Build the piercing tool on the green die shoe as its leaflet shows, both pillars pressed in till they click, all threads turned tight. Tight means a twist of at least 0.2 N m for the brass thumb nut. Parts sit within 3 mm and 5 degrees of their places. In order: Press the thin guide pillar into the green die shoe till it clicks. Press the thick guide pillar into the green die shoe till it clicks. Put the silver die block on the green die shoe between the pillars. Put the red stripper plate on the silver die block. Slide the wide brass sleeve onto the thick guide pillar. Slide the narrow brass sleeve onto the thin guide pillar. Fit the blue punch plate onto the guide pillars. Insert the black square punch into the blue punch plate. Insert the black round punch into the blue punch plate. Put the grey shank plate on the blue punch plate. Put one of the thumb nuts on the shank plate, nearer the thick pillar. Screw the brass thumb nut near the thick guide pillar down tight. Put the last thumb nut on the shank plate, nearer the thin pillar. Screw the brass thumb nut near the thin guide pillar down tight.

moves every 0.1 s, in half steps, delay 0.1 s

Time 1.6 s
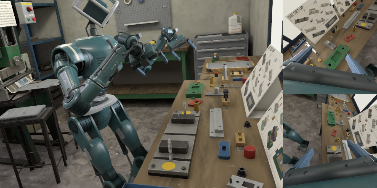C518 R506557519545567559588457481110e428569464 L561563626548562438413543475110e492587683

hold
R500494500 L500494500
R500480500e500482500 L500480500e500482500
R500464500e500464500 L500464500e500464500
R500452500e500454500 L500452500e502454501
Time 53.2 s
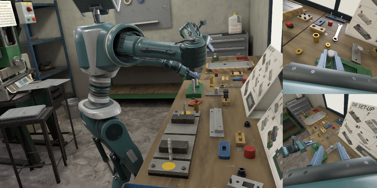C518 R577552566556556561573503431044e537535459 L577605637585553495495498400023e460565661

L500502500
hold
hold
hold
hold
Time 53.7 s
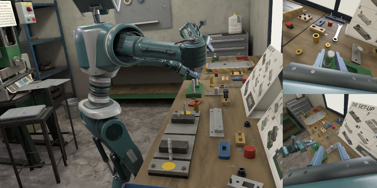C518 R577552566556556561573503431044e537535459 L577606637584553495495498400032e460565660

hold
R510510476500514500540 L492492500
R519520449500530500540 L480478504
R523530419498548501540 L456460512501496502500
R523536396498560501540 L436448524501492502500
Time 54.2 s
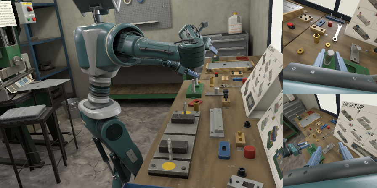C518 R581555556567556549558502418065e534534455 L572601638584554496496499400032e456564664

R521540384498564501538 L423448536499486502500
R521540382499564502500 L419456546499482502500e427496537
R514540382499564502500 L417462552501480502500
R508540381499564502500 L416466557501480502500
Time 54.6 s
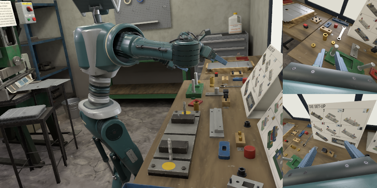C518 R585564531581557513514502401101e528532450 L555591646583555506508499400032e441562672

R499538380498562501500 L417468559499480502500
R491538380498560501500 L415470559499480502500
R483536380499558502500 L415470561501480502500
R477534382499556502500 L415472561501480502500
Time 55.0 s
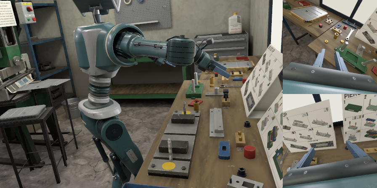C518 R583572506578558477471502404103e523529446 L537584659581556518522499403032e425557679

R474534385501552502500 L417472559499480502500
R470534386501552502500 L415470559499480502500
R466532387499552502500 L415470559499480502500
R466532387499550502500 L415470559499480502500
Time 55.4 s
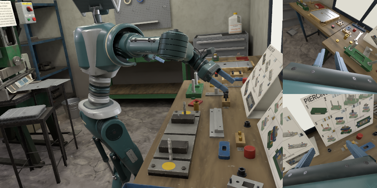C518 R577579481563558449437502423103e517523442 L518577671577557529536499407032e407547681

R466532387501550502500 L416472557499480502500
R469534388501552502500 L420472556501480502500
R471534390501554502500e483490492 L432476546501484502500
R473534391501554502500e486498494 L450482535499488502500
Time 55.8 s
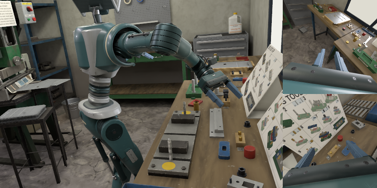C518 R570586457539559430412501452103e512518440 L502571682571558539549500413032e390534679

R477534390502556501500 L469490521499492502500
R478536392502558501500 L486496510
R479536396501558502500 L497498505
R481538395501558502500 L501500502
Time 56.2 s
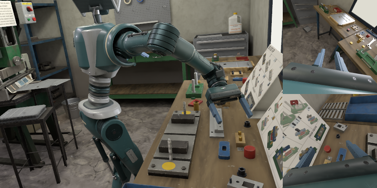C518 R565593433506560420400501493103e512519439 L497569685569559542552500414032e386531677

R481538395500556500500
R481536395500556500500
R482536399502556499500
R483534403502556499500
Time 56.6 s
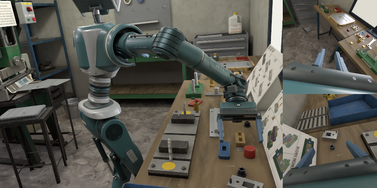C518 R561602411472561426406500535103e516524441 L497569685569559542552500414032e386531677

R485528419502546499500
R489522439500534500500
R494512464500520500500
R500504484500508500500
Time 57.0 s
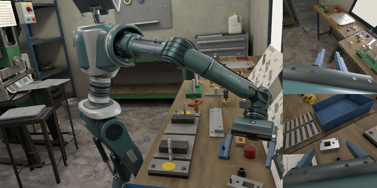C518 R558606397453561436419500559103e522531445 L497569685569559542552500414032e387531677

hold
R502500499500500500500
hold
hold
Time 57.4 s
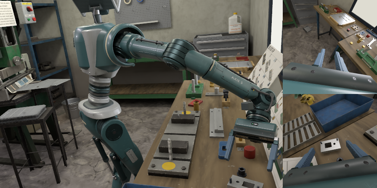C518 R558606396453561437420500560103e523532446 L497569685569559542552500414032e387531677

R495512491
R491526482
R487536475
R484540471
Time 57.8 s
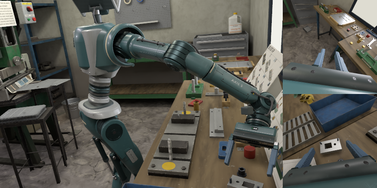C518 R557611393453561437420500560103e524535446 L497569685569559542552500414032e387531677

R482542474
R483536478
R490522486
hold
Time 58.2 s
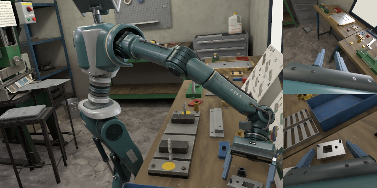C518 R553618388453561437420500560103e525539448 L497569685569559542552500414032e387531677

hold
R501500502500498500460
R500500500500498500460
R500500500500500500460
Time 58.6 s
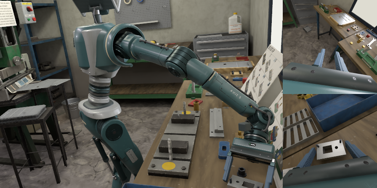C518 R553618388453561436419500559087e525539448 L497569685569559542552500414032e387531677

R500500500500500500460
R500500500500500500490
R500500500500500500490
R500500500500500500490
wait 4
R499482504
R499464513500498500500
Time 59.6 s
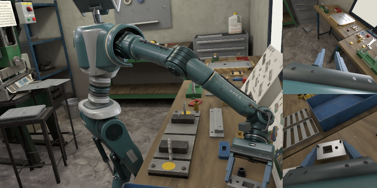C518 R554618389453562436419500559084e524538447 L497569685569559542552500414032e387531677

R495452533498488501500
R493452558498476501500
R493456577500470500500
R491464586500466500500
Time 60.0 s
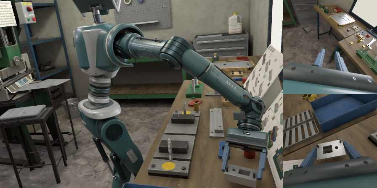C518 R553610398462561431413500548084e517524442 L497569685569559542552500414032e387531677

R489470594500464500500
R490472598500462500500e472470489
R492472598498462501500e479484491
R493472600498464501500
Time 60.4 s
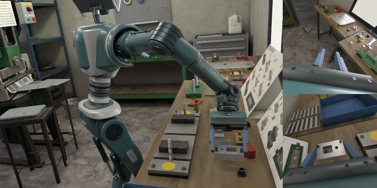C518 R551604418482562423403500523084e511517439 L497569685569559542552500414032e387531677

R494474604500464500500
R498476604500462500500
R503476607500462500500
R506478610499462502500
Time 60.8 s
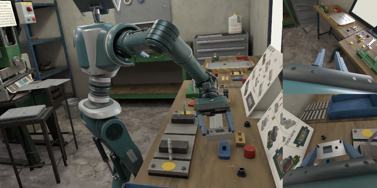C518 R550599440504562421400501495084e511517439 L497569685569559542552500414032e387530677

R511480611498464501500
R514482610500464500500
R519484611500464500500
R519484611500466500500
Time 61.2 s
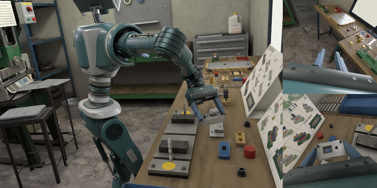C518 R553595463525562425405500468084e519526443 L497569685569559542552500414032e387530677

R515488591500474500500
R508494556500484500500e529526523 Le501500502
R504496528500490500500e521506515
R505494517499494498500e518492514 Le501504502
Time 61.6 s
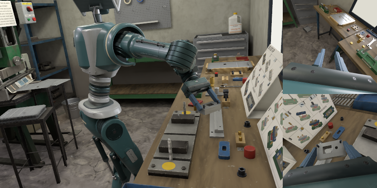C518 R555594480537562431412500453084e526533448 L497569685569559542552500414032e387531677

R503494518500494500500e518492514
R504494520500494500500e521490517
R502494520498494501500e521492517
R504492520499494498500e519492517 L498500501
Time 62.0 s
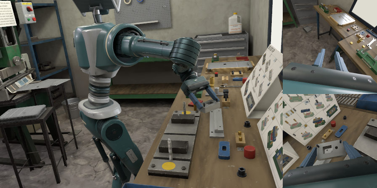C518 R556593483540562432414500449084e530531451 L497569685569559542552500414032e387531677

R502494520499494498500
R502494520
R502496520500496500500
R504496520500494500500e516492514
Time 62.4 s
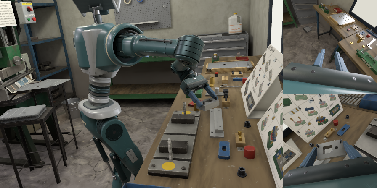C518 R557593487543561434416500446084e534531455 L497569685569559542552500414032e386531677

R504492545500484500500e533488536
R506488581500474500500e557484571
R506486609498466501500e570484594
R502484616498462499500e564484602
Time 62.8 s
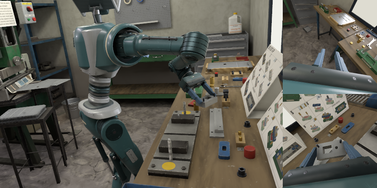C518 R558592500552562441425500434084e544527468 L497569685569559542552500414032e386531677

R496486611499462498500e552486602
R492486610500462500500e542480605
R485488608500462500500e535480600
R480490605500462500500
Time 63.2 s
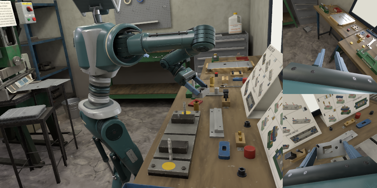C518 R557589524567561457446500416084e554524490 L497569685569559542552500414032e386531677

R475490603500462500500e516484600
R470490600500462500500e508474604
R466492599500462500500e501464606
R462494594500462500500e489472603
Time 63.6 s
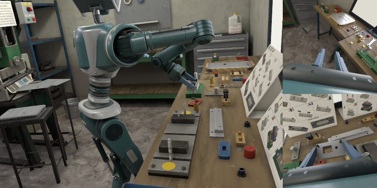C518 R551588546576562478472500404084e556520512 L497569685569559542552500414032e386531677

R458494593500462500500e488480591
R456496594500462500500e485492581
R456498594502462499500e480498576
R454500594502460499500
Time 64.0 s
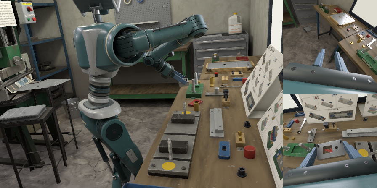C518 R542587566579562500500499400084e552517531 L497569685569559542552500414032e386531677

R456498594500462500500
R458500595500462500500
R463500598500462500500
R466500599502462499500
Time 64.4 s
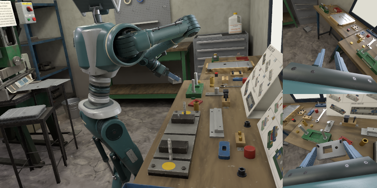C518 R533588587575562522528500404084e547517543 L497569685569559542552500414032e386531677

R472498591502466499500
R479498572499472498500e491502519
R488496547500482500500
R494496523502492499500
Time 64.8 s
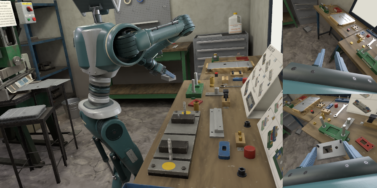C518 R528589605568562539550499413084e545517548 L497569685569559542552500414032e386531677

R498496509
hold
R499498498500500500500
R499496498
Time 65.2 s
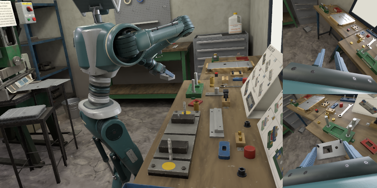C518 R527589607568562540551500414084e544517549 L497569685569559542552500414032e386531677

hold
B500501499
B501503496
B502507492
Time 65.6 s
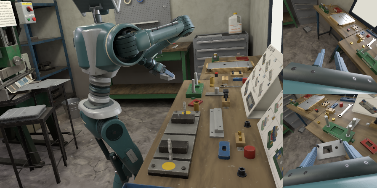C518 R527588607568562540551500414084e544517548 L497569685569559541551500414032e387531678

B503510487
B504514483
B505517479
B507520475
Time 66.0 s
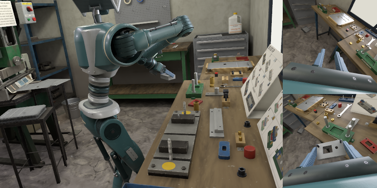C518 R528588608569562537548500412084e543517549 L502569687571559539548500412032e391531686

B508522472
B508525469
B509527465
B510530462
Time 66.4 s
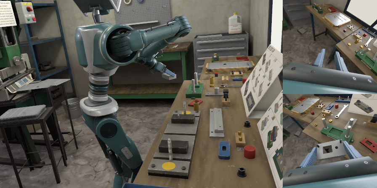C518 R531588610572562531540500408084e540517550 L511569691574559532540500408032e402531700

B511532459
B512534457
B512535455
B512536454
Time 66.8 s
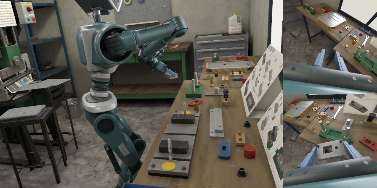C518 R535588612576562522528500404084e536517552 L525569696577559523528500404032e418531719

B513538452
B514539451
B514540451
B514539451
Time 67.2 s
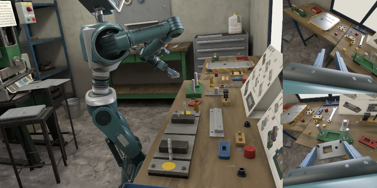C518 R539588615578562511514500401084e532517555 L542569699580559511514500401032e440531737

B514539450
B513539450
B513538451
B513537453
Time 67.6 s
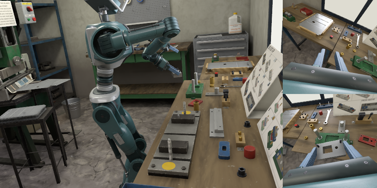C518 R544589617579562499499500400084e528517559 L559569699581559500499500400032e464531752

B513536455
B512535457
B511533459
B510531461
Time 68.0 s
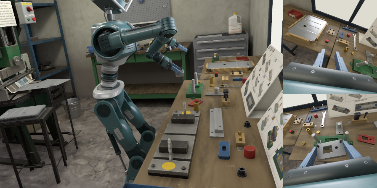C518 R549588618578562489486500401084e526517562 L575569698580559489486500401032e487531763

B509528463
B509526466
B508524470
B507521474
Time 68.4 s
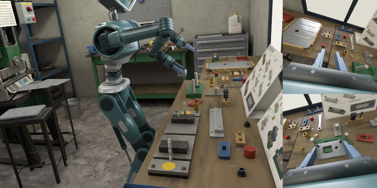C518 R553588618576562481475500403084e524517565 L587569695578559480476500403032e506531768

B506518477
B505515481
B504512485
B502508490
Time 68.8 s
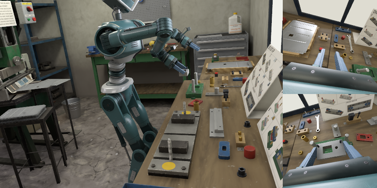C518 R556589618575562476469500405084e523517567 L595569692577559475469500405032e517531771

B501505494
hold
hold
R500500500
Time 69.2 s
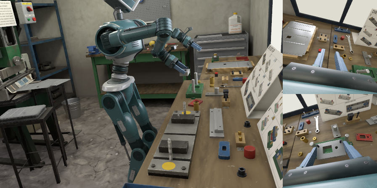C518 R556588618574562474468500405084e523517567 L596569692576559474468500405032e519531771

R512514497
R526534495
R543558492500498500500
R551572490
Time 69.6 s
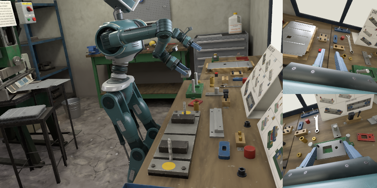C518 R560594617574562475468500405084e523521568 L596569692576559474468500405032e519531771

R547566489499498498500
R535550492499498498500
R522528496
R510510499
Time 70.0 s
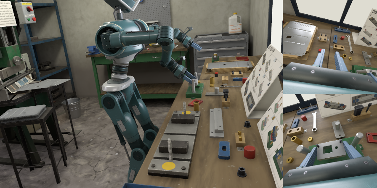C518 R570608615575561476469500405084e524529569 L596569692576559474468500405032e519531771

R502500499
R498498501
hold
hold
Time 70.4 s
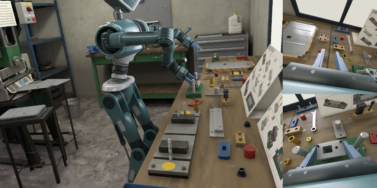C518 R570609615575561476469500405084e524529569 L596569692576559474468500405032e519531771

R498498499505498503500
R497500497508498508500
R497504497
R498506501502500501500
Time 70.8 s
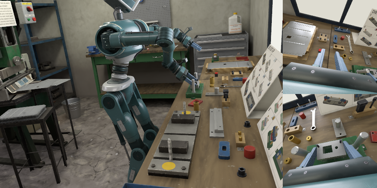C518 R570609614573565479470503405084e523529566 L596569691576559474468500405032e519531771

hold
R500500500
hold
hold
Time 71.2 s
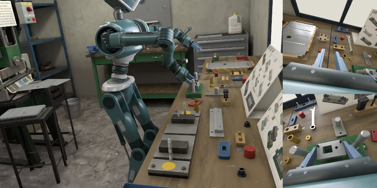C518 R570610615573565479470503405084e523530566 L596569692576559474468500405032e519531771

R498496501
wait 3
R500500500
R500504500
R499504498
R499500496
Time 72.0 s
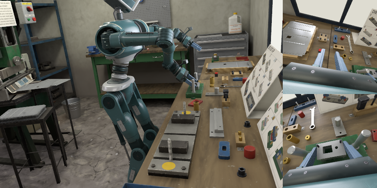C518 R570612614573565479470503405084e523530566 L596569692576559474468500405032e519531771

R501498496499498498500
R499500498497498497500
R499500498495500495500
R500502500494500493500
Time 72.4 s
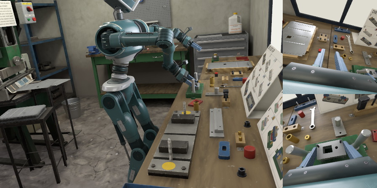C518 R570612614574564479471502404084e523531567 L596569692576559474468500405032e519531771

R498504501495500495500
R499504502495500497500
hold
R498498501499500498500
